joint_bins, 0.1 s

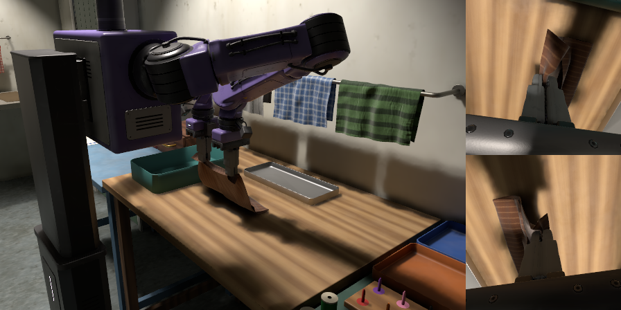R joints 108 39 56 136 -76 -76 26, 310 -109 139, 0 0 -100, -100 1 0, 3. L joints 76 32 85 126 -74 -105 37, 321 40 139, 0 0 -100, 100 -1 0, 7. Torso joints 823. Base. Camera -330 -939 536, 58 75 -32, 79 -62 -1

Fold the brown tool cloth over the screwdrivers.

128 128 128 127 128 128 127 10 129 129 128 128 129 128 127 14 128 128 128 128
